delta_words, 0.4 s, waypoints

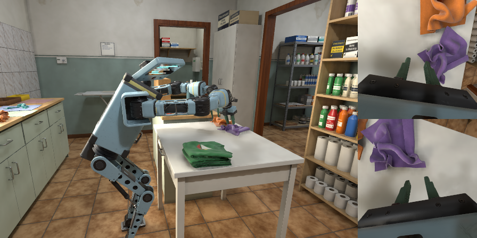R 365 368 1368, 31 93 18, 68 -8 -73, 36. L 288 363 1538, 17 98 4, 97 -16 -19, 36. Base. Camera 1291, 0 25 97, 100 -1 0

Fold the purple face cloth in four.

R right 34 down 16 away 25 tipaway 5 cw 12 tipleft 2 L right 30 down 14 near 11 cw 2 tipleft 2 B500500500
